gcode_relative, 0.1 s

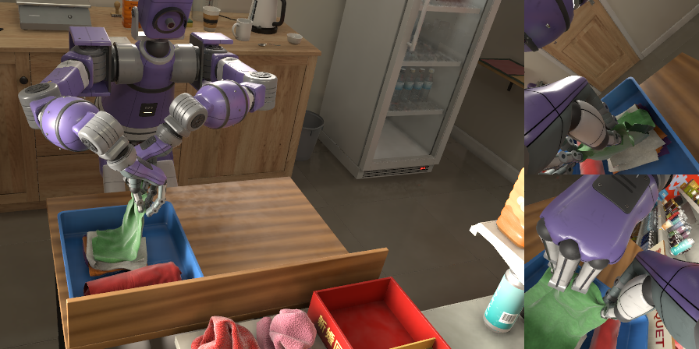R 630 -142 175, 9 -2 -100, 1 100 -1, 0, tips 15 36 126, 22 51 126, 4 51 127, -13 47 121. L 544 -139 174, 10 -2 -99, 1 100 -2, 0, tips 13 -36 125, 20 -49 125, 4 -50 126, -12 -47 122. Base. Camera 1634 -404 927, -75 41 -52, 39 91 16

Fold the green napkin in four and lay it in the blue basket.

T1 G91 G1 X-0.1 Y-4.2 Z6.8 A-0.4 B0.1 C0.0 S0.0
T2 G91 G1 X-0.1 Y-4.0 Z6.8 A-0.3 B-0.1 C0.0 S0.0
